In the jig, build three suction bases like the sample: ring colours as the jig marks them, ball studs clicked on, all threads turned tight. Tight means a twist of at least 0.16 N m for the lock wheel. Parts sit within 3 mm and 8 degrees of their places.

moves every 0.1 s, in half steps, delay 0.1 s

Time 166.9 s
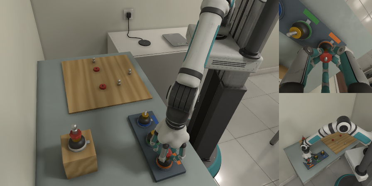C540 R536648349500600500493500400029t500478647i522493647m514519647r487518646l479493646e569524424

R502502500498608500500
R502500500498608500500
R502500500500608500500
R502502500500606500500
R502502500500606500500
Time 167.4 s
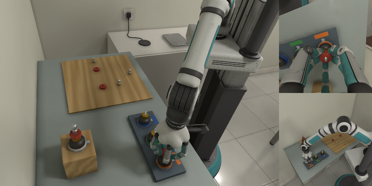C540 R537648349500600500412500452029t500478647i522493647m514519647r487518646l479493646e569524424

R502500502500608500500
R500502502500608500500
R500502502498608500500
R500500500498608502500i486504493r509489493
R500500500500608500500
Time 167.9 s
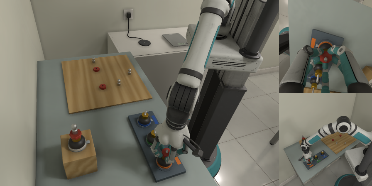C540 R537648349500600500412500548029t500479647i522493647m514519647r487518646l479493647e569524424

R500500500500606500500
R500500502500606500500
R502500502500606500500
R500500502500596500500
R500500502500578500500
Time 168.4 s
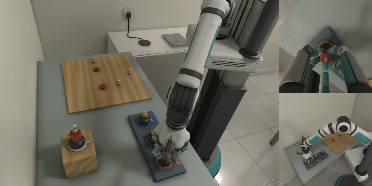C540 R537649349500600500490500600029t500479647i522493647m514519647r487518646l479493646e569524424

R502500502500550500500
hold
hold
Rt500509496i487503494m490489493r508489494l511505494
R502500502500494502500t500504498i494501497m496495497r504495497l505502497
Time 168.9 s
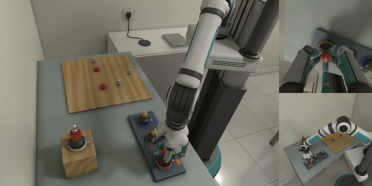C540 R537649349501600500520499598029t500479647i522493647m514519647r487518646l479493646e569524424

R502500502500492502500t500499500i500500501m500500501r500501500l500500501
R500500502498492500500i501500500m501500500l499500500
Rt500499500m501500500r500501500
R500500502500490500500i500499499m500500499l499500499
R502500502500466500500t500498500i502499500m501501500r499501500l498500500
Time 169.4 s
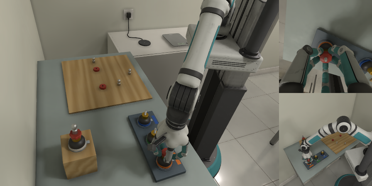C540 R537649349500600500516500599033t500477647i523493647m515521648r486520647l477492647e569524424

R502500502500442500500t500494500i505497500m503504500r497505500l495499500
R502498504500420500500i506497500m503504500r496506500l494498500
R502496502500404500500i504498500m502502500r497504500l496499500
R500496502500396500500i501500500m500501499r499501500
R500498502500396500500
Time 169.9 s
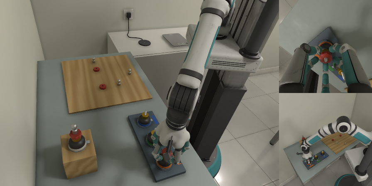C540 R537649349500600500451500587044t500471647i529491647m518524647r482525647l472491647e569524424

R500498502500396500500
R502498502500396500500
R502498502500396500500
R502498502500396500500
R500496502500396500500
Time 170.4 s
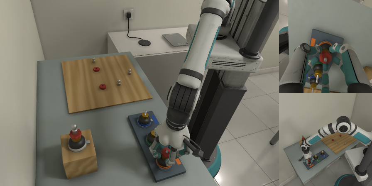C540 R537649349500600500400500509043t500471647i528491647m517524647r483524647l472491647e569524424

R500496502500396500500
R500498502500396500500
R502498502500396500500
R502498502500396500500
R502498502500396500500
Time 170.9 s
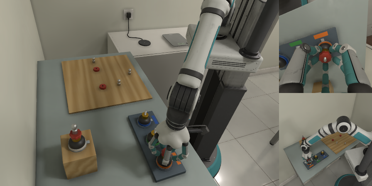C540 R537649349500600500436500423043t500471647i528491647m517524647r483524647l472491647e569524424

R500498502500396500500
R500498502500396500500
R502496502500396500500
R502496502500394500500
R502498502500394500500
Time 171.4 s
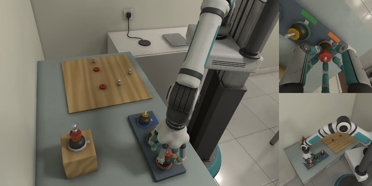C540 R537648349500600500527500404043t500471647i528491647m517524647r483524647l472491647e569524424

R502498502500396500500
R502498502500396500500
R500496502500396500500
R500498502500396500500
R500498502500396500500
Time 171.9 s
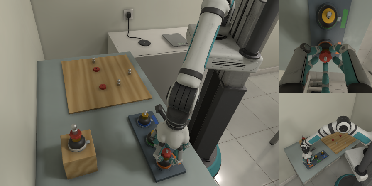C540 R537648349500600500595500468043t500471647i528491647m517524647r483524647l472491647e569524424

R502498502500396500500
R502498504498396500500
R502498504498396500500
R500496502500410500500
R502496500500432500500
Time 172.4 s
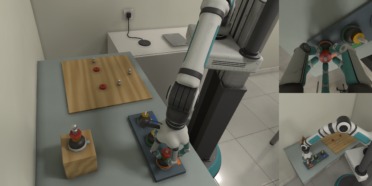C540 R537648349500600500581500559043t500471647i528491647m517524647r483524647l472491647e569524424

R502498502500454500500
R502498504500472500500
R500498502500488500500
R500498502498496500500
hold
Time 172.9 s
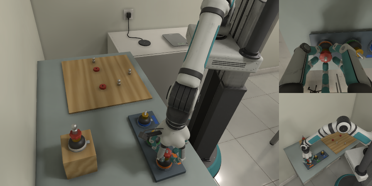C540 R537648349501600500559499581043t500471647i528491647m517524647r483524647l472491647e569524424

hold
R502496502500504502500t500501500i498500500m500499500r501499500l501500500
R502498502500506502500t500505500i495501500m498497500r503496500l504501500
R502498502500506500500t500506500i494502500m497496500l505501500
R502498502500510500500t500506500i494502500m497496500r503495500l505501500
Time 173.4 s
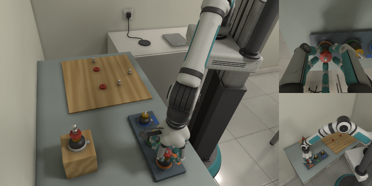C540 R537648349500600500560500580039t500473647i526491647m516523647r484522647l473492647e569523424

R500498502500520500500t500506500i494502500m497496500r503495500l505502500
R502498502500536500500t500504500i499500499m497496500r503495500l505502500
R502500502500566500500t500500499m500499500r500499499l505502500
R502502502500592500500t500504498i493503497m498497498r503495497l504501498
R502502502500604500500t500508496i487505495m494493495r506491495l508502495
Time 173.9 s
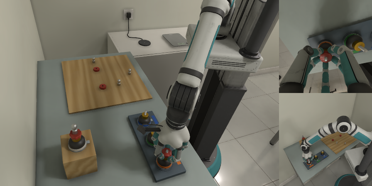C540 R537648349500600500586500551032t500477647i524491647m515519647r486519647l478493648e569524424

R502502502500606500500t500512495i482507492m490489493r509488493l512503493
R502502502500608500500m490489493r509488493l513503493
R502500502500608500500i484507492
R502500502500608500500
R504500500500608500500
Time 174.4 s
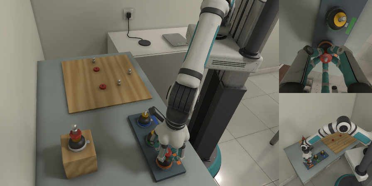C540 R536649349500600500590500456029t500479647i522492647m514519646r486518647l479494646e569524424

R504500500498606500500
R502500500498606500500
R502502500500608500500
R502502500500608500500
R502500500498608500500
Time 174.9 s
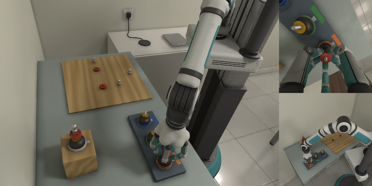C540 R537649349500600501512501401029t500479647i521492647m514519646r486518647l479494646e569524424

R502502500498608500500i485508492r511489493l513502494
R502502500500608500500
R502500500500606500500
R500502500498606500500
R500502500498608500500
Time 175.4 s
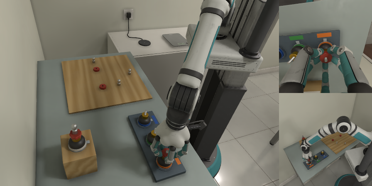C540 R537649349500600501423500436029t500479647i522492647m513519646r486518647l479493646e569524424

R500500500500608500500
R500500500500608500500
R500502500500608502500
R500502502500608502500
R500500502498606500500
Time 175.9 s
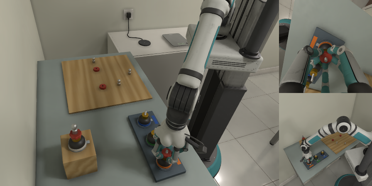C540 R537649349500600501405500530029t500479647i522492647m513519646r486518647l479494646e569524424

R500500502498606500500
R500500502500608500500
R500500502500608500500m492488493r512490493l513501494
R500500502500608500500
R500500502500596500500
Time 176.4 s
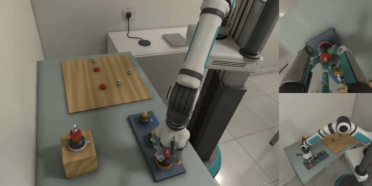C540 R537649349500600500473500596029t500479647i522492647m514519646r486518647l479493646e569524424

R500500502500578500500
R502500504500548500500
R502500504500520500500
hold
hold
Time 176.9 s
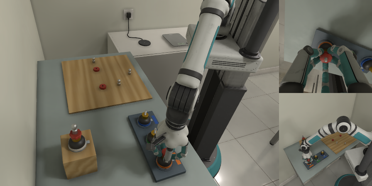C540 R537649349500600500521500598029t500479647i522492647m514519646r486519647l479493646e569524424

R502500502500496500500t500507497i490505495m495492496r508493495l509501496
R502500502500494500500t500502499i498501499m499498499r502498499l502500499
R502500502500494500500t500499500i501500500m500501500r500501500l499500500
R502500502500494500500r500501500
R502500502500492500500t500499500m501500500r500501500l499500500
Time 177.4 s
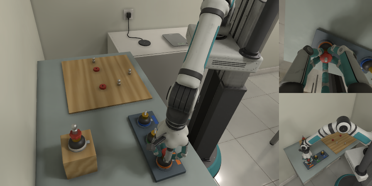C540 R537649349500600500519500598032t500478647i523492647m514520647r485519647l478493646e569524424

R502500504500488500500t500499500i501500500m501500500r500501500
R502500504500468500500t500496500i503499500m503503500r498503500l496499500
R500498502500444500500t500492499i506498499m504505500r497506499l494498500
R500498502500420500500t500492499r497504499l495498500
R500498502500404500500t500496499i503499499m501502500r499502499
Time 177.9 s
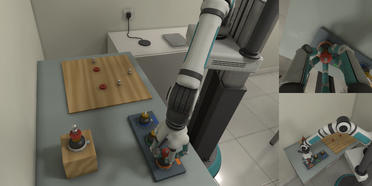C540 R537649349500600500487500599041t500472647i527491647m517523647r483523647l474492646e569524424

R502498502500396500500
R502496502498394500500t500502500m499499500
R502496502498396500500
R500498502500396500500
R500498502500396500500
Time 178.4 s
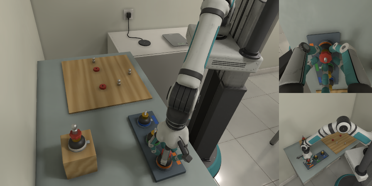C540 R537649349500600500412500547043t500471646i529490646m517524647r482524646l472491646e569524424

R502498502500396500500
R502496502500396500500
R502498502500396500500
R500498502500396500500
R500498502500394500500
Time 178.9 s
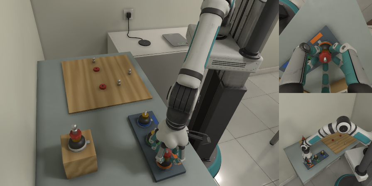C540 R537649349500600500411500453043t500471646i529490646m517524647r482524646l472491646e569524424

R500496502500394500500
R502498502500396500500
R502498502500396500500
R502498502500396500500
R502496502500396500500
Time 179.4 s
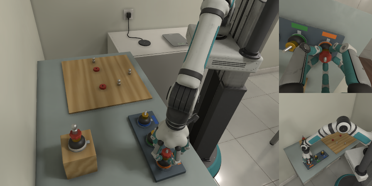C540 R537649349500600500489500401043t500471646i529490646m517524647r482524646l472491646e569524424

R502498502500396500500
R500498502500396500500
R500498502498396500500
R502496502498396500500
R502496502500394500500
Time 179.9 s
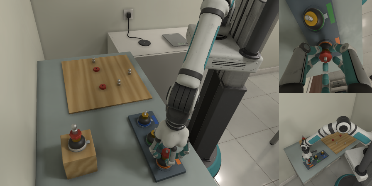C540 R537649349500600500575499434043t500471646i529490646m517524647r482524646l472491646e569524424

R502498502500394500500
R500498502500396500500
R500498502500396502500
R502498502500396500500
R502498502500396500500
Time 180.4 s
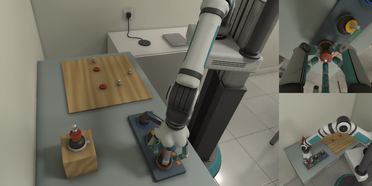C540 R537649349500600500597500526043t500471646i529490646m517524647r482524646l472491646e569524424

R500498502498410500500
R502498502498432500500
R502496502500454500500
R502496502500472500500
R500498502500486500500
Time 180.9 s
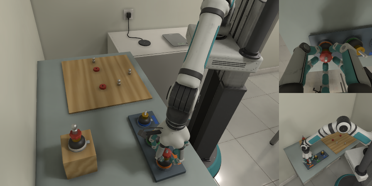C540 R537648349500600500561500579043t500471646i529490646m517524647r482524646l472491646e569524424

hold
hold
R502498502500504500500
R502498502500506500500t500503500i497501500m498497500r502498500l504501500
R502498502500506500500t500504500i496502500m497496500r502497500
